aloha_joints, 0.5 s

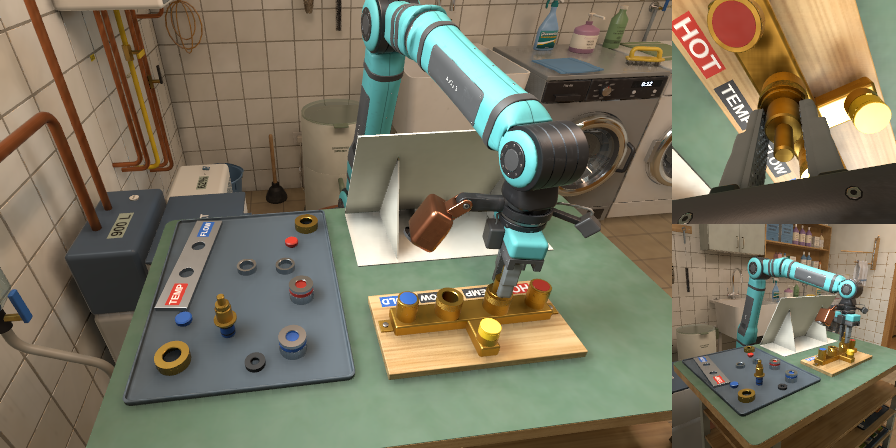R joints -8 9 93 0 78 111, 742 102 926, 0 0 -100, 98 -22 0, 25. Base. Camera 1201 -222 1392, -81 10 -58, 12 99 0
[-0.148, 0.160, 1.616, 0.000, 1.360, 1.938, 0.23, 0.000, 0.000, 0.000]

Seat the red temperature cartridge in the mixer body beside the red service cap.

[-0.148, 0.159, 1.606, -0.001, 1.372, 1.937, 0.32, 0.000, 0.000, 0.000]
